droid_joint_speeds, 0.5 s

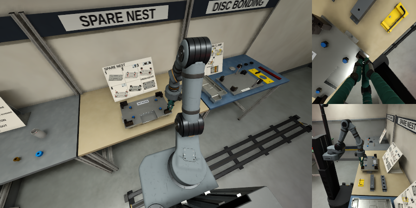R joints 24 -16 19 134 -8 30 164, 464 -101 105, 0 0 -100, -1 -100 0, 8. Torso joints 817. Base. Head -17 52. Camera 13 147 784, 59 -18 -78, -29 -96 0

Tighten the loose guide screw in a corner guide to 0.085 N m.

[0.23, -0.35, 0.03, -0.06, -0.01, 0.04, -1.05, 0.85, 0.000, 0.000, 0.000, 0.000, 0.00, 0.00]
